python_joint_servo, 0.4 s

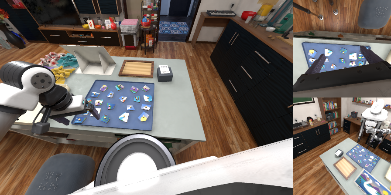R joints -109 94 63 135 67 106 150, 465 207 236, 0 0 -100, 0 100 0, 110. Torso joints 627. Base. Camera 243 -16 610, 59 -13 -80, -21 -98 0
arm.servo_j([-1.909, 1.638, 1.098, 2.354, 1.178, 1.848, 2.624])
arm.gripper.move(0.110)
torso.move(0.627)
base.move(0.000, 0.000, 0.000)

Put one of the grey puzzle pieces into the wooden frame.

arm.servo_j([-1.910, 1.638, 1.098, 2.355, 1.177, 1.849, 2.625])
base.move(0.010, 0.013, -0.020)
